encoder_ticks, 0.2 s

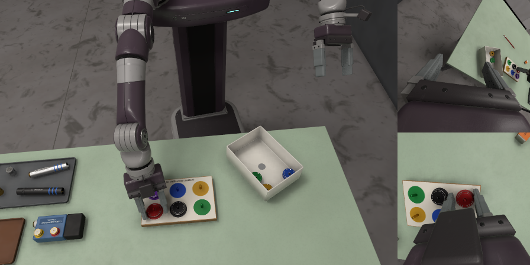R joints 10 90 -5 34 13 38 -26, 721 -279 883, 42 6 -90, 12 -99 0, 46. L joints 21 -7 62 97 -54 -25 -123, 492 275 1048, 72 -8 -69, 19 -93 32, 94. Torso joints 783. Camera 1090 -192 1669, -60 7 -79, 18 98 -5
2166,3072,1989,2434,2191,2477,1754,46,2291,1970,2754,3150,1429,1764,653,94,783

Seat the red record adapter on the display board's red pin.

2166,3045,1998,2459,2193,2469,1751,53,2292,1970,2754,3150,1429,1764,653,94,783
